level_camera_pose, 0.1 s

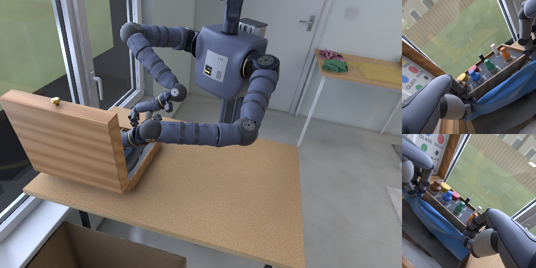R -199 647 927, -28 96 -7, -96 -28 2, 0, tips 16 43 122, 21 57 125, 5 60 124, -12 56 121, -28 58 109. L -250 657 760, -25 96 11, 92 27 -27, 0, tips 15 -40 125, 22 -53 126, 4 -51 125, -12 -47 122, -27 -49 110. Base. Camera 1569, 5 58 81, 100 -9 0
R450662482472596493404472502000t500500500i500500500m500500500r500500500l500500500 L437664440475596511592527473000t500500500i500500500m500500500r500500500l500500500 B500500500

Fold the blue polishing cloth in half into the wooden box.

R453664481472596493404472502000t501507497i499495498r500501500 L439666440475596511592527472000t502481493i499511496m500504498r500499500
